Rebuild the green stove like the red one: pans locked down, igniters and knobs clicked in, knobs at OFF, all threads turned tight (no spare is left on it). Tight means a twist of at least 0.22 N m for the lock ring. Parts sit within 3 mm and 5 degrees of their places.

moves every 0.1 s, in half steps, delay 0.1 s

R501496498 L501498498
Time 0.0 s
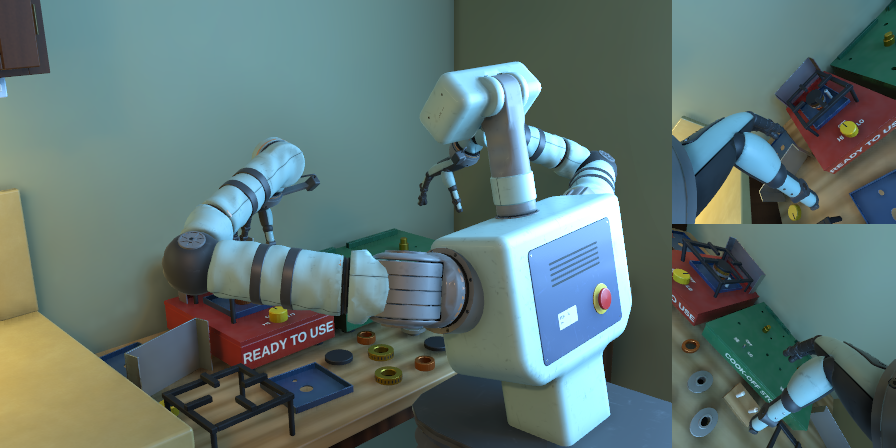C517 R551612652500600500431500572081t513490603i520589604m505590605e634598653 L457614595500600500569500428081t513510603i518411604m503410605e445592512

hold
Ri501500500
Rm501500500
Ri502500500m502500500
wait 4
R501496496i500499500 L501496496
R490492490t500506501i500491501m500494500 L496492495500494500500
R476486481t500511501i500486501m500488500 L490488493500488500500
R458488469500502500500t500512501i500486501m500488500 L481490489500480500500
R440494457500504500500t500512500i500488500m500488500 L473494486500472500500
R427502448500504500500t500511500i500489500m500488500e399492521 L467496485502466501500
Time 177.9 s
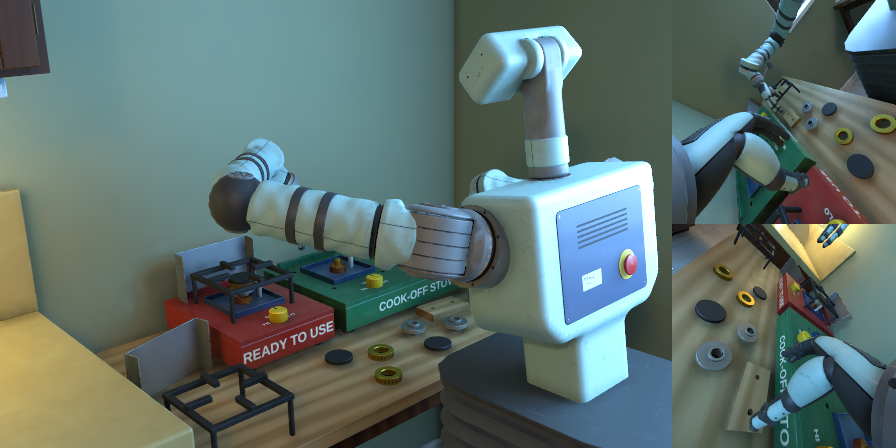C517 R559655665498600500401498484081t513491604i520587605m505588605e652621653 L484620619503600501416503446050t513492604i520429605m506429606e460576536

R504534423499526502500
R502536441498522499500
R500534464498516499500
R500528483500508500500
R502514494
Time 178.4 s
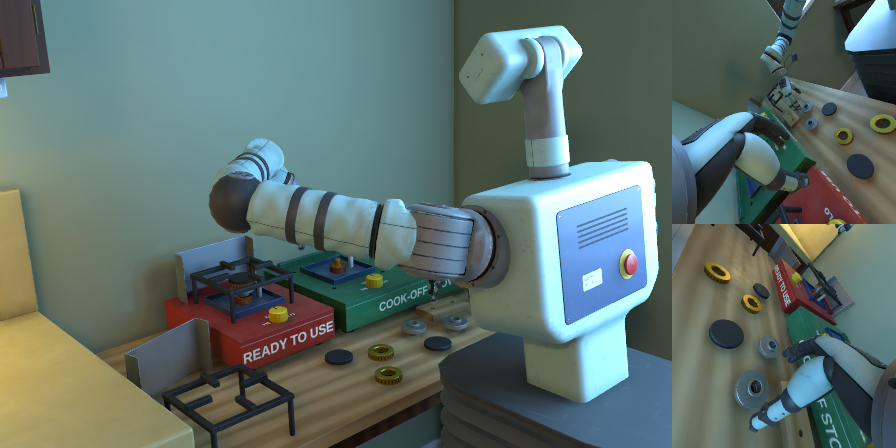C517 R559664647498600500400498507081t513491604i520587605m505588606e656630647 L484619619503600501416503446050t513492604i520429605m506429606e460576536

hold
R501498498500500500500
hold
R500500500t500506501i500497501m500498500
R498514499t500508501i500495501m500496500
R497528501i500495500
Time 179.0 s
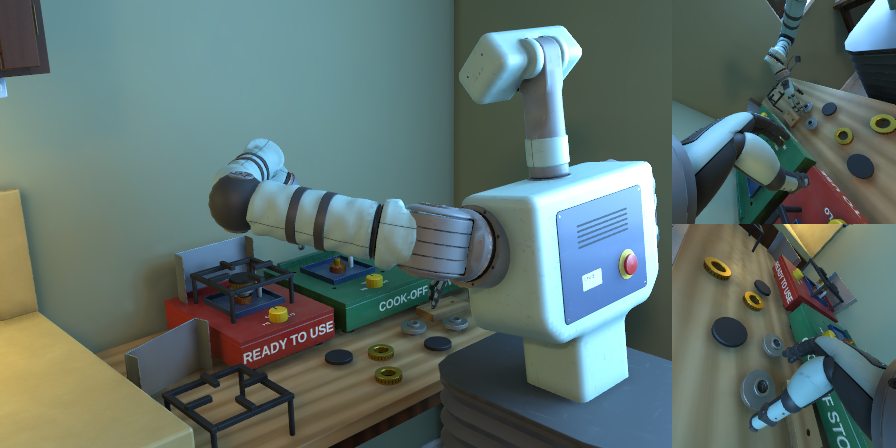C517 R559667646498600500400498508081t513492604i520587605m505588606e656631645 L484619619503600501416503446050t513492604i520429605m506429606e460576536

R499536502t499505500m500496500
R501538498t499504500i500498499m500496500
R502530497t499504500i500496500m500496500
R501520498t500504500i500495500m500495500
R499508497t500504500i500495500m500495500
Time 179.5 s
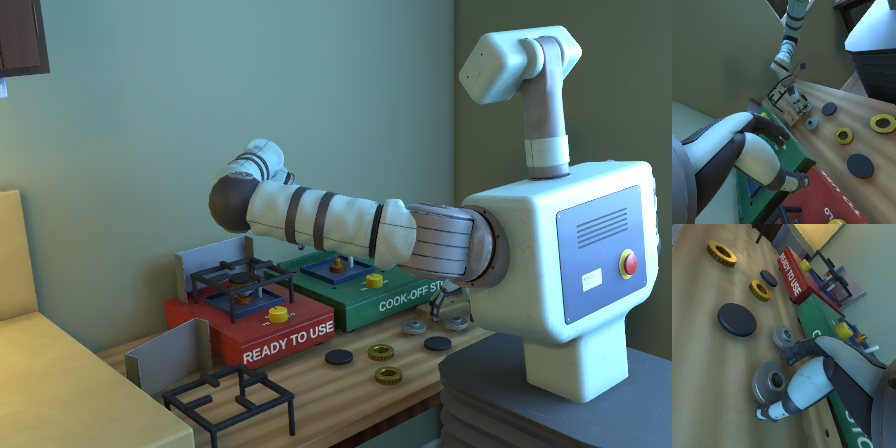C517 R558676646498600500400498508067t512501605i520580605m505581605e656636642 L484620619503600501416503446050t513492604i520429605m506429606e460576536

Rt500504500i500495500m500495500
Rt500504500i500495500m500495500
Rt500504500i500495500m500495500
Rt500504500i500495500m500495500
Rt500499500i500499500m500495500
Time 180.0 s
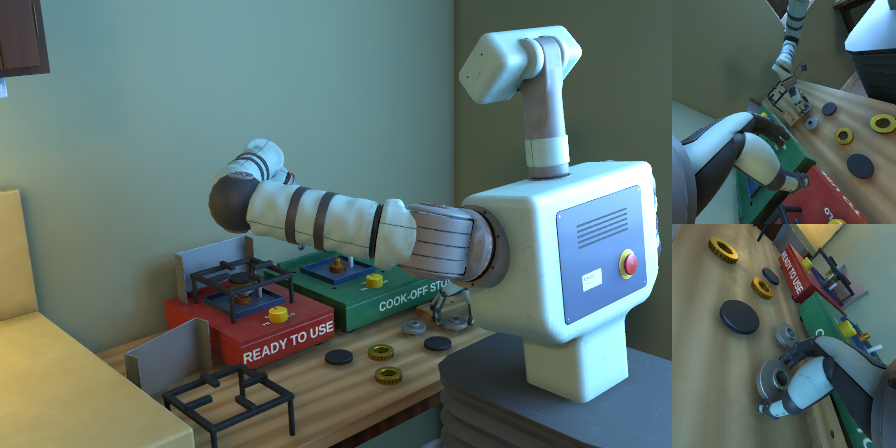C517 R558678646498600500400498508054t513506605i520572605m505574605e656637641 L484620619503600501416503446050t513492604i520429605m506429606e460576536

Rm500495500
Rt500503500i500498500m500499500
Rt501513499i500494500m500497499
Rt501521498i499491500m500493499
Rt501522497i499490499m500491498
Rt501522497i499488499m500489498
Ri499487499
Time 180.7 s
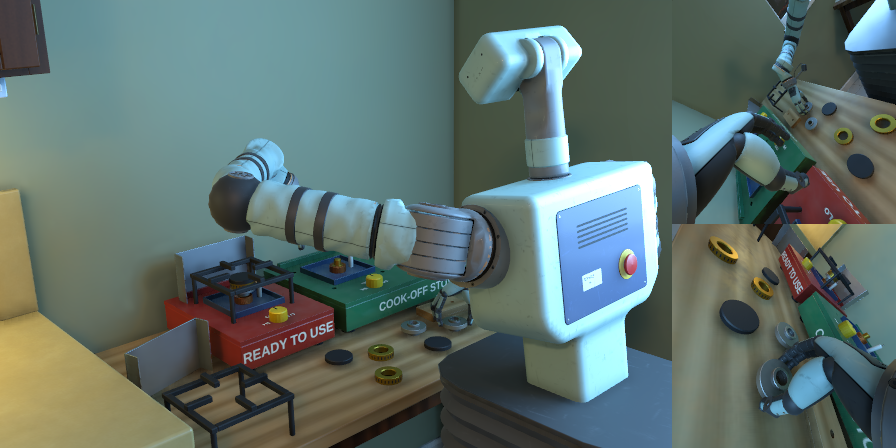C517 R558678646498600500400498508049t512509604i520571606m505571605e656637641 L484620619503600501416503446050t513492604i520429605m506429606e460576536

hold
R501496498
R501488498
R500478500501502503500
R499464504499506502500e497494508
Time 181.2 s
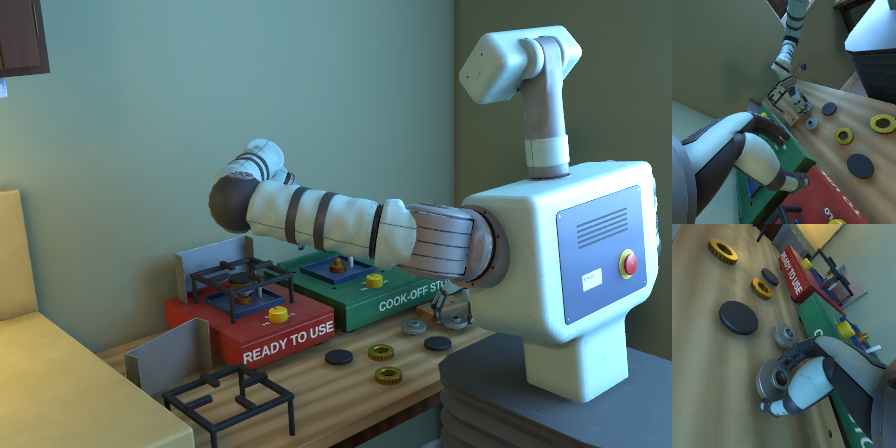C517 R558676647498600500400498509049t512508605i520570606m505570605e656637642 L484620619503600501416503446050t513492604i520429605m506429606e460576536

R498450511500508500500
R494438527500512500500
R488432545500516500500
R483434564500522500500
R479440577500524500500
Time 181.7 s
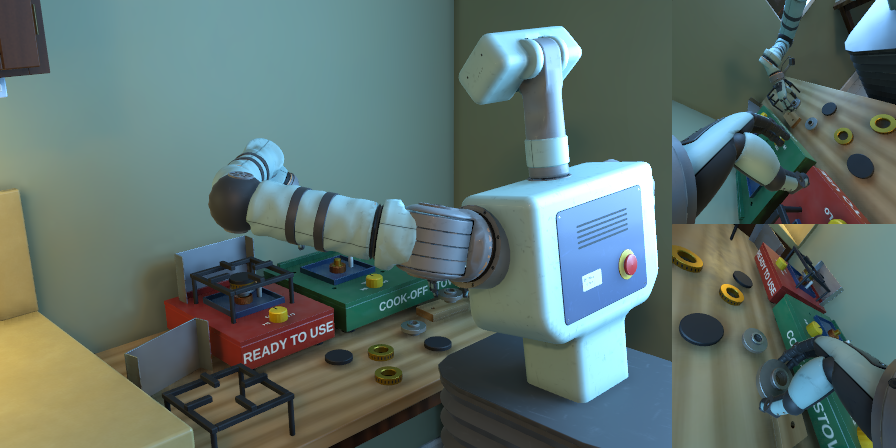C517 R556662655497600500402497520049t512508605i520570606m505570605e654631647 L484619619503600501416503446050t513492604i520429605m506429606e460576536

R476448585500524500500
R475456590502524501500
R477462591503524499500e455488520
R477466594503526499500
R476472595502526501500
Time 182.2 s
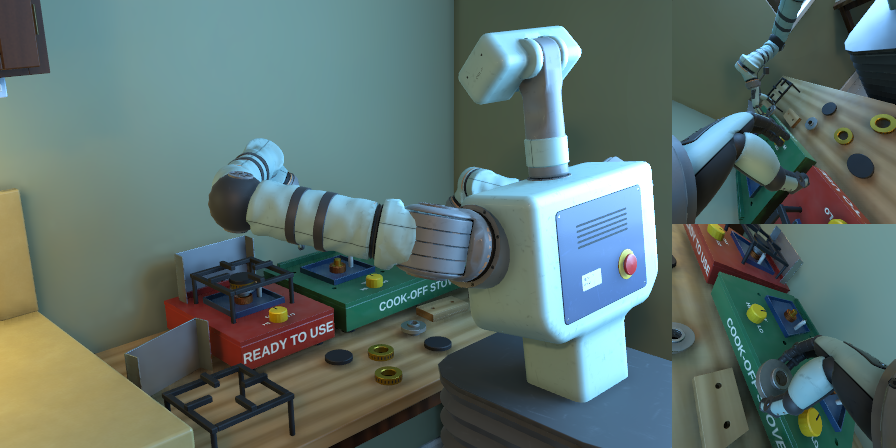C517 R550650680498600500410498543049t512508605i520570606m505570605e644623655 L484619619503600501416503446050t513492604i520429605m506429606e459576536

R474476596502526501500
R474480596503526499500
R475484597503526499500
R475488597502524501500
R474492596503524499500
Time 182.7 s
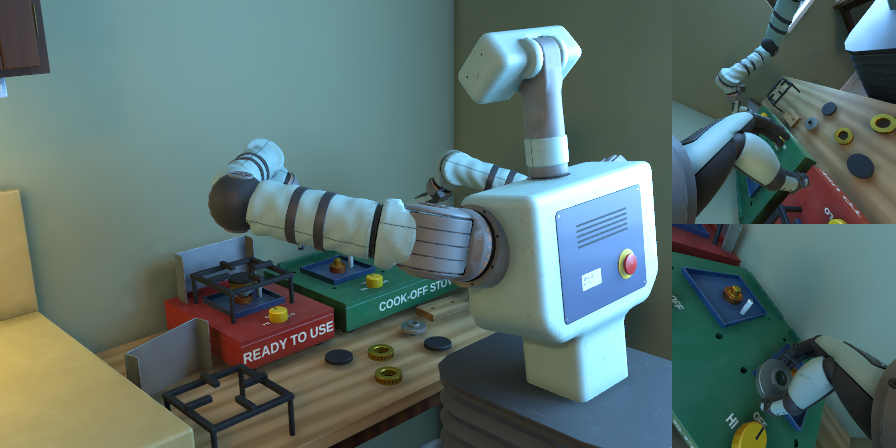C517 R543645708498600500423498563049t512508605i520570606m505570605e628618660 L484620619503600501416503446050t513492604i520429605m506429606e460576535

R477500584503522499500
R482504570503520499500
R487508547503514499500
R495512525504508501500t503522497
R499508509
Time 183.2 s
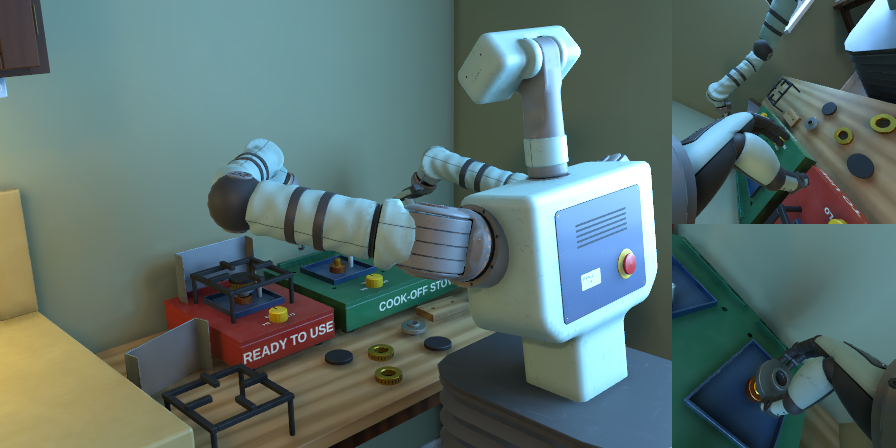C517 R538646727498600501435498576049t512508605i520570606m505570605e610612662 L484620619503600501416503446050t513492604i520429605m506429606e459576535

R502500501
hold
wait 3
R501496496
hold
hold
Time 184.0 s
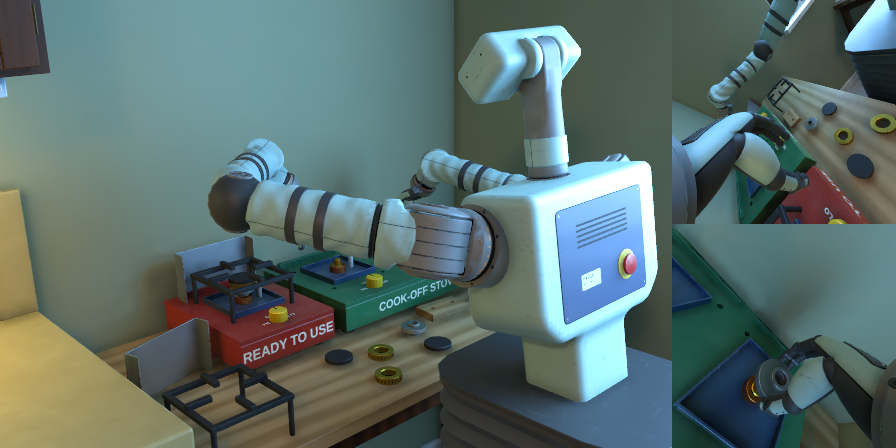C517 R537647728498600502435497576049t513508605i520570606m505570605e609613661 L484620619503600501416503446050t513492604i520429605m506429606e459576535

R502502497498502499500t500522497
R503508495
R501510496498500499500
R501510496
R501510496
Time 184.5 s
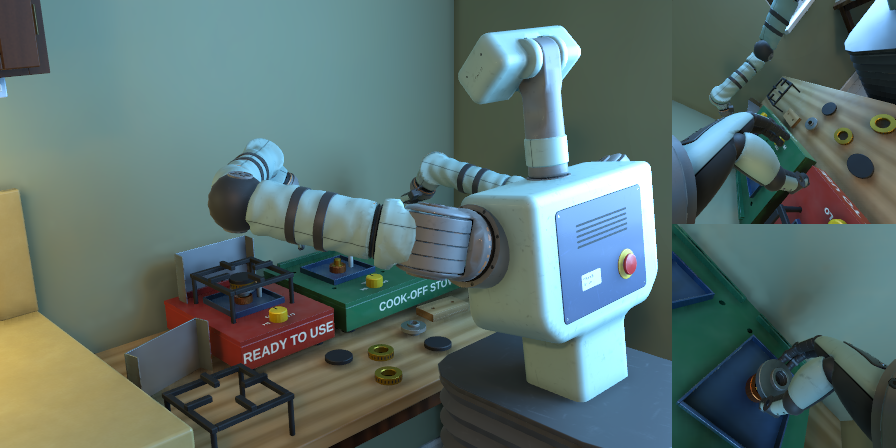C517 R538649728499600501436499577049t512508605i520570606m505570605e609613661 L484620619503600501416503446050t513492604i520429605m506429606e459576535

R502512497
R502512497
R502506497
R502500497
hold
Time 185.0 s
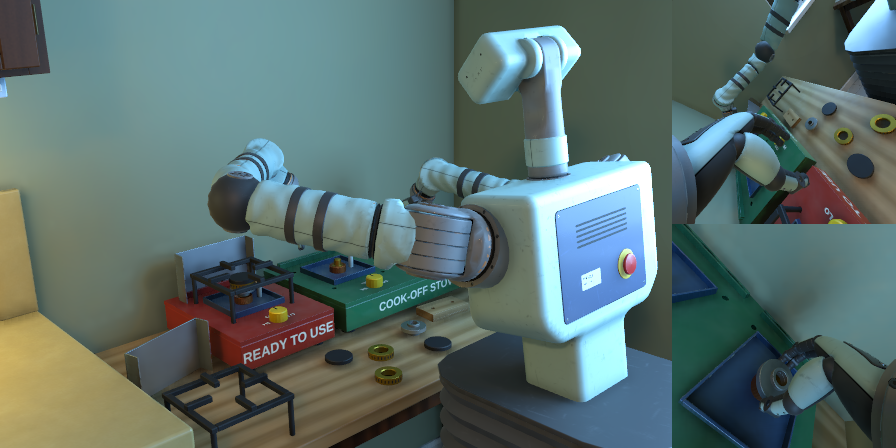C517 R537653728499600501436499577049t512508605i520570606m505570605e608615661 L484620619503600501416503446050t513492604i520429605m506429606e459576535

hold
Rt501511499i499494499m500495499
R502496497t501500500i500500501m500499500
Rt500499500i500501500m500501500
R502492497t500498500i500501500m500501500
R502480497t500498500i500502500m500502500
R503464492t500498500i500502500m500503500
R501460467500496500500t500492500i500508500m500508500
R500464437500494500500t500488500i500513500m500513500
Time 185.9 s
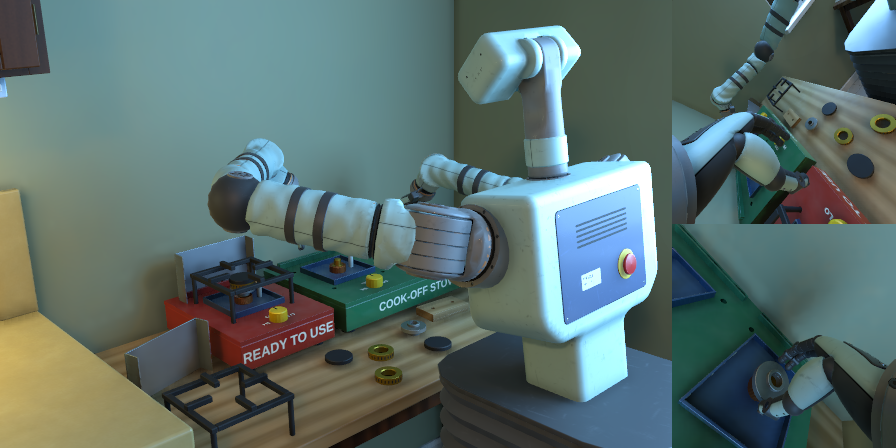C517 R538649728499600501436499577055t512505605i520573606m505573605e609614661 L484620619503600501416503446050t513492604i520429605m506429606e459576535

R501476413500494500500t500488499i499510500m500513500
R500490396500492500500i500507499
R501500389500490500500
R499504388498490499500
R499508388497490501500
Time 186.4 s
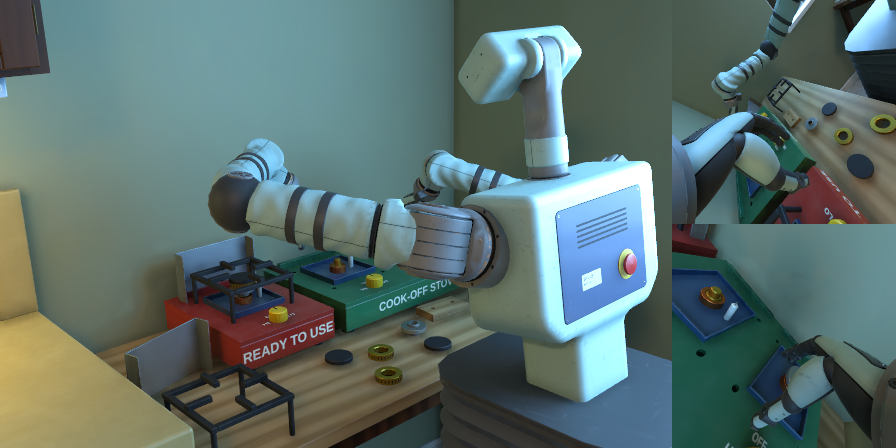C517 R537645704499600502431497572081t512492604i520586606m505587606e621619660 L484619619503600501416503446050t513492604i520429605m506429606e459576535

R499510388497490501500i500502499
R498514390498490499500
R498518390498490499500
R499522391497490501500
R498526392499492502500
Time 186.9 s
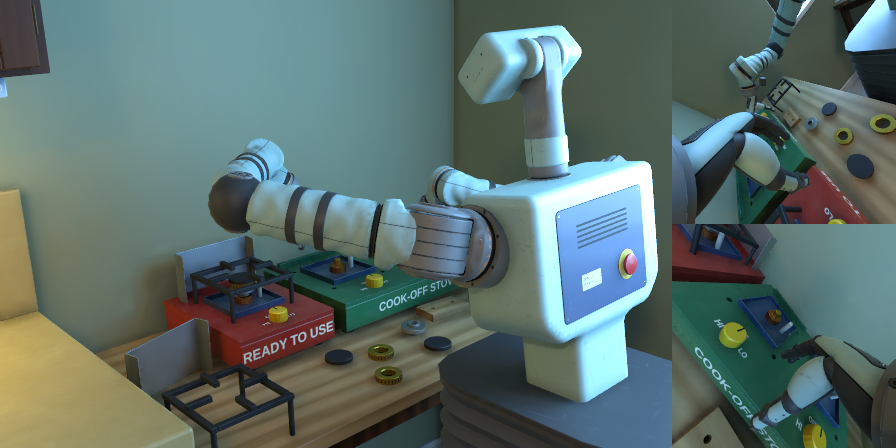C517 R536649674499600502424498565081t512492604i520584606m505588606e627625657 L484620619503600501416503446050t513492604i520429605m506429606e460576535

R499532395500492500500
R500540401498490499500
R499544420498492499500
R500546440500494500500
R500542464
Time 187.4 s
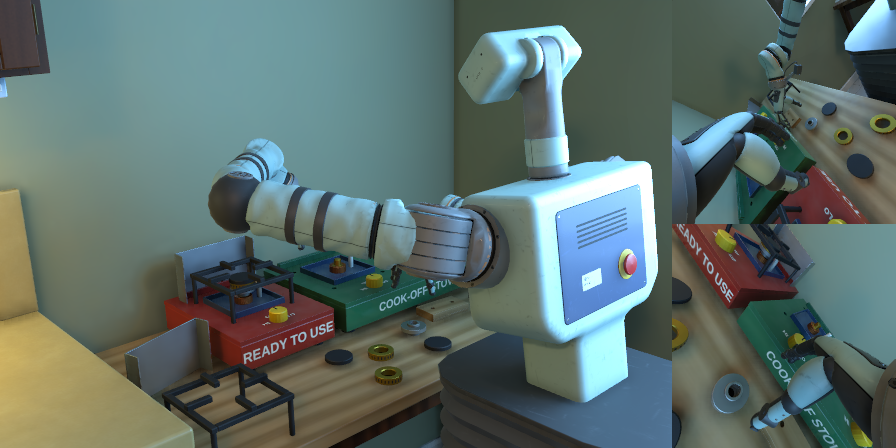C517 R536659647498600502419497559081t512492604i520584606m505588606e625635652 L484620619503600501416503446050t513492604i520429605m506429606e460576536

R501530484500496500500
R502516494
hold
hold
hold
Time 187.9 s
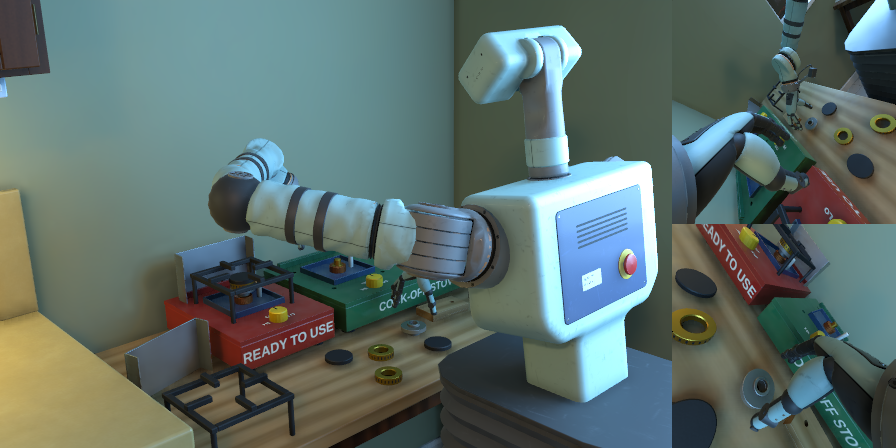C517 R535666643498600502418497557081t512492604i520584606m505588606e626639648 L484620619503600501416503446050t513492604i520429605m506429606e460576536

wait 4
R500514500499500502500t500508501i500499500m500496500
R499530502
R500536500i500500499m500496500
R501538498t500504500m500496500
R501530498t500504500i500503498m500496500
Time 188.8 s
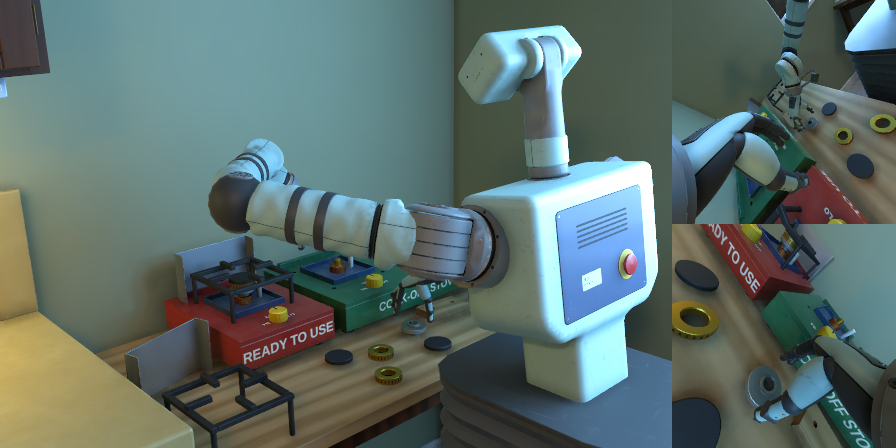C517 R535672643498600501418497557070t513499605i520580607m505584605e627641647 L484620619503600501416503446050t513492604i520429605m506429606e460576536

R501520498i500504499m500495500
R502508497t500504500i500508498m500495500
Rt500504500m500495500
Rt500504500m500495500
Rt500504500m500495500
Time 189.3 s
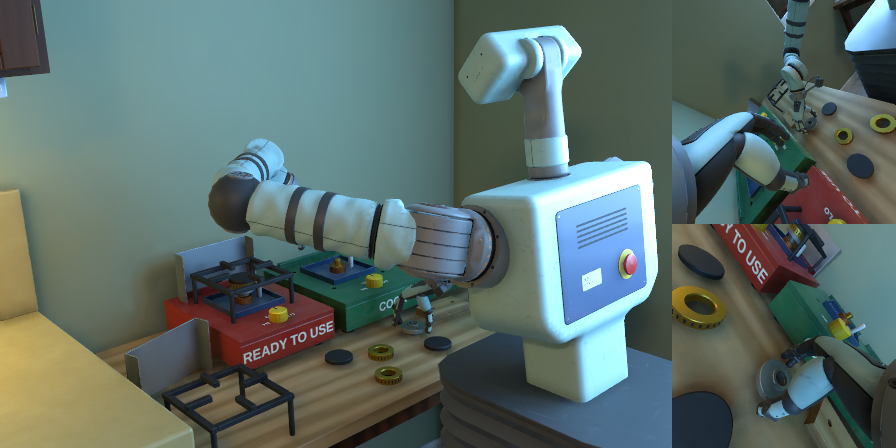C517 R535678643498600501418497557064t513504605i520585606m505577605e628643645 L484620619503600501416503446050t513492604i520429605m506429606e460576536

Rt500504500m500495500
Rm500495500
Rt500499500m500498500
Rt500506500i500496501m500497499
Rt501515499i500492502m500493499
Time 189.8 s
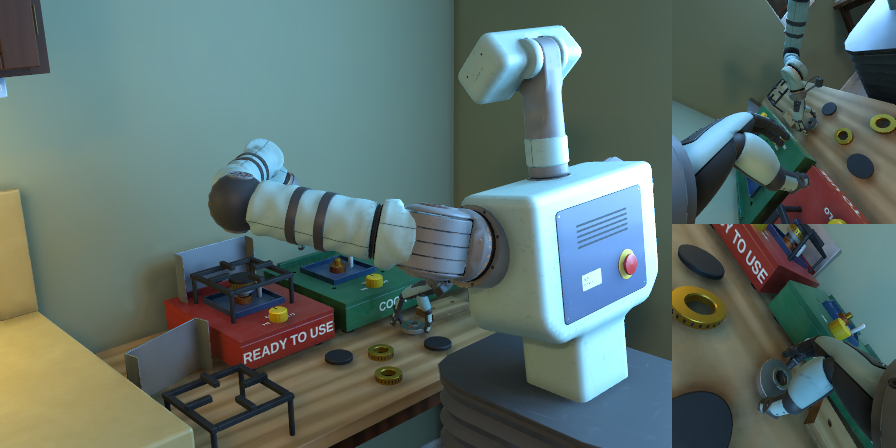C517 R535678643498600501418497557060t513507605i520587605m505572606e628643645 L484620619503600501416503446050t513492604i520429605m506429606e460576536

Rt501522497i500490502m500490498
Rt501519497
Rt500518497i500493501m500486498
Rm500483497
Rt499517497i500495500m500482497
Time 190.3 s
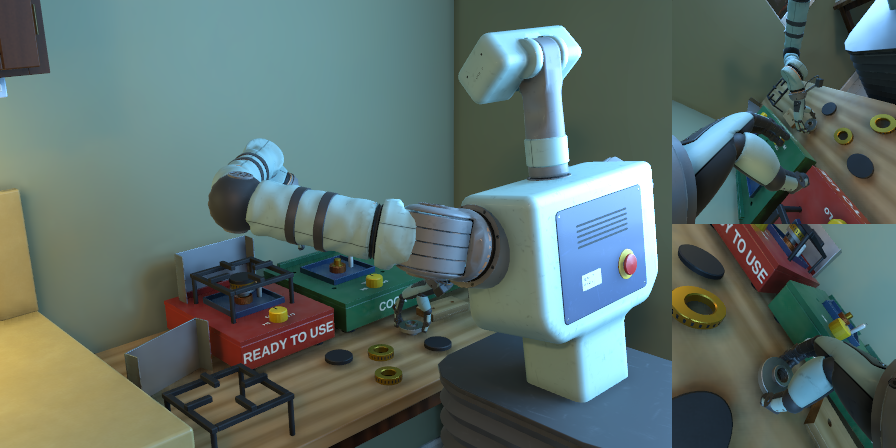C517 R535678643498600501418497557050t514513605i520577607m505574605e628643645 L484620619503600501416503446050t513492604i520429605m506429606e460576536

R500496500i500497500
R500488500
R501478498
R500462500
R498446503
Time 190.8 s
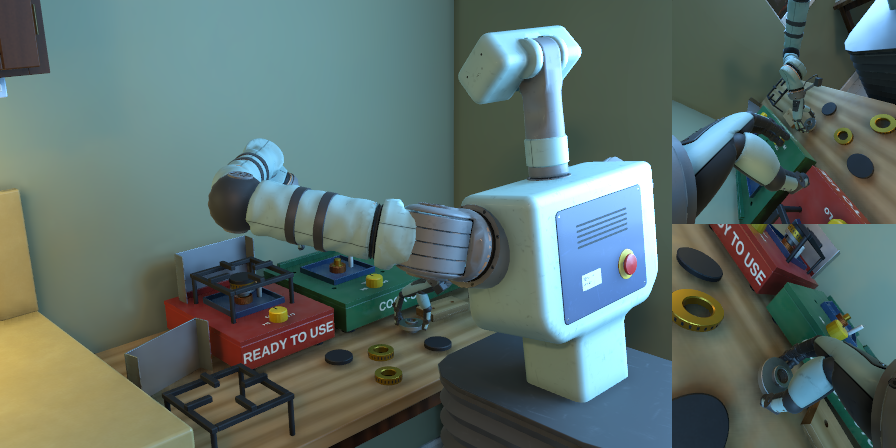C517 R535676643498600501418497557049t513512605i520575607m505573606e628643645 L484620619503600501416503446050t513492604i520429605m506429606e460576536

R489432512
R483420522
R472416534
R461418546
R453426555
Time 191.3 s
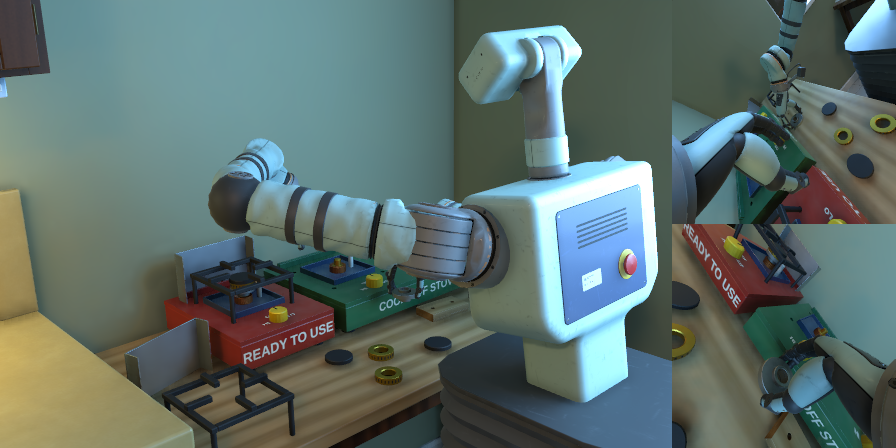C517 R531657648498600501418497557049t513512605i520575607m505573606e621635652 L484620619503600501416503446050t513492604i520429605m506429606e460576536

R448436562
R444446568
R442454572
R438466574
R437476575
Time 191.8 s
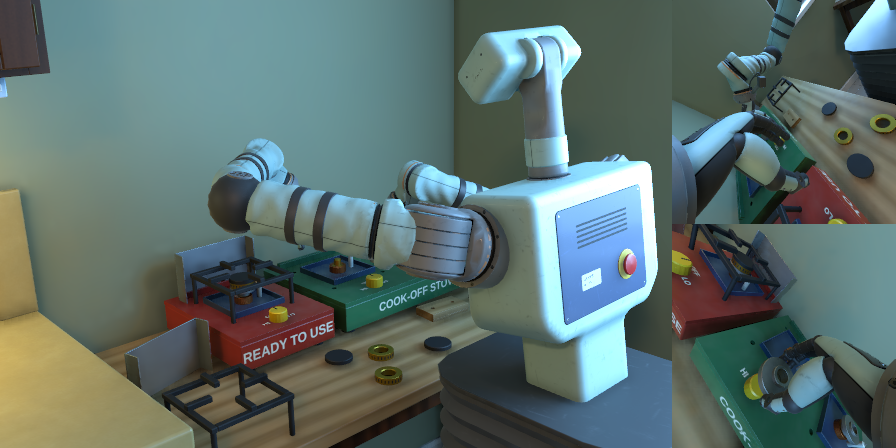C517 R516641667498600501418498557049t513512605i520575607m505573606e606622657 L484620619503600501416503446050t513492604i520429605m506429606e460576535

R437488578
R438502576
R449518564
R462530549
R479534527
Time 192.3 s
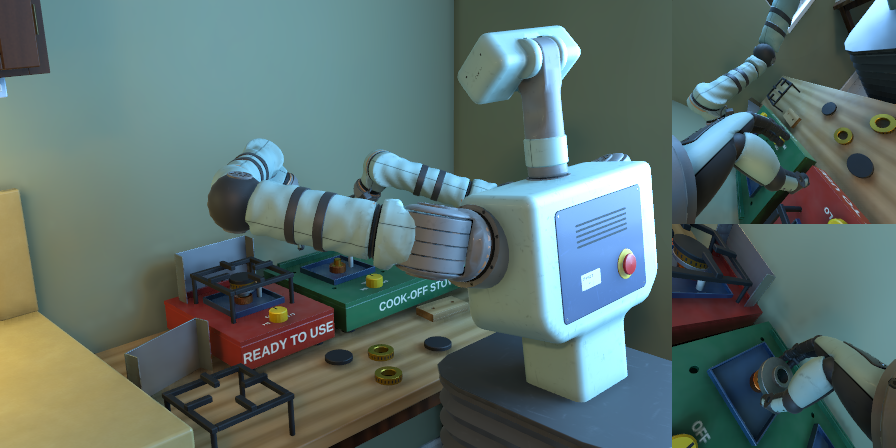C517 R499640687498600500418498557049t513512605i520575607m505573606e588613654 L484620619503600501416503446050t513492604i520429605m506429606e460576535

R493528510
R501516503
Rt498518497
R504500498
hold
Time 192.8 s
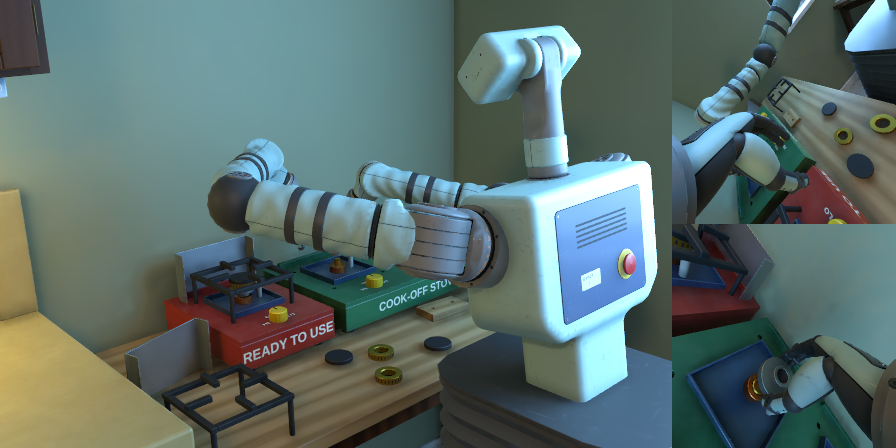C517 R495647692498600501418497557049t513512605i520575607m505573606e584613652 L484620619503600502416503446050t513492604i520429605m506429606e459576535

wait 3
R504496498
hold
hold
R504502498
R503508495
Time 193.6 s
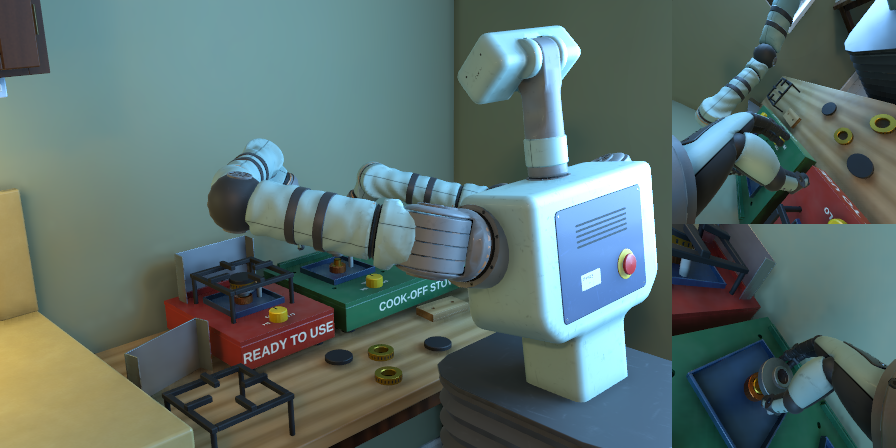C517 R495647692498600501418497557050t512512605i520575607m505573606e585614652 L484620619503600501416503446050t513492604i520429605m506429606e459576535

R503508495t501518497
R504508498
R504512498
R502514497
R502514497
